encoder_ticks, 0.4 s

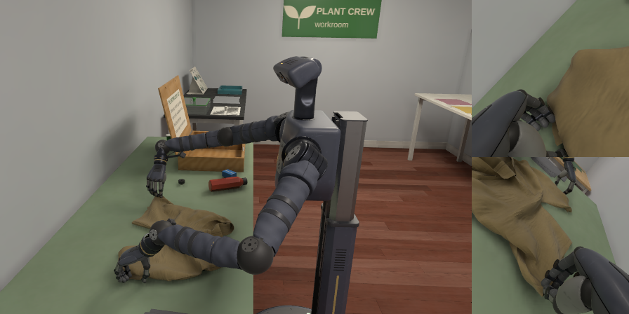R joints 67 35 -70 41 114 -76 -89, 632 -281 846, 1 5 -100, 9 99 5, 0, tips 15 47 121, 22 56 125, 4 54 124, -13 51 121, -28 52 109. L joints 41 52 -55 93 47 -48 25, 593 280 816, 4 -1 -100, -97 25 -4, 41, tips 14 -15 124, 21 -72 126, 4 -72 125, -12 -72 121, -27 -75 110. Torso joints 695. Base. Camera 254 1288 1588, 2 -94 -33, -100 -3 2
2814,2446,1248,2513,3343,1180,1035,0,15,47,121,22,56,125,4,54,124,-13,51,121,-28,52,109,2518,2640,1423,3102,2582,1498,2327,41,14,-15,124,21,-72,126,4,-72,125,-12,-72,121,-27,-75,110,695,0,0,2048

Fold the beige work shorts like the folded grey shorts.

2815,2441,1248,2505,3343,1178,1032,0,17,61,114,20,43,120,5,50,122,-13,50,121,-27,53,109,2512,2638,1421,3097,2575,1510,2329,11,17,-40,119,20,-58,123,4,-65,124,-12,-66,121,-27,-69,110,695,0,0,2048
